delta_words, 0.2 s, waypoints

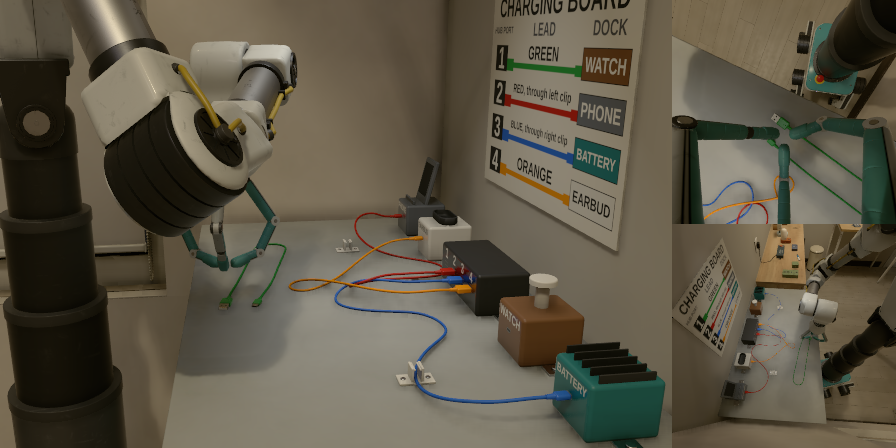R -154 331 887, 1 99 -17, -4 17 99, 16, tips 0 -13 169, 12 8 167, -13 8 168. Base. Camera 362, 0 27 96, 100 0 0

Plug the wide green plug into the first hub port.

R right 0 close 3t500507505i500500500m500500500 B500500500
